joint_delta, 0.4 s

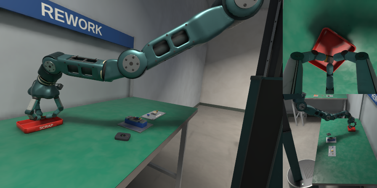R joints -4 51 44 -23 -53 -143, 729 12 833, 15 0 -99, -90 41 -14, 23, tips 0 -20 136, 16 9 136, -18 10 137. Torso joints 614. Base. Camera 270 466 1036, 14 -98 -15, -99 -15 7

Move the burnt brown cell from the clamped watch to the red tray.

R502504434483562533485t500501499i497498498m502498498 B500500500
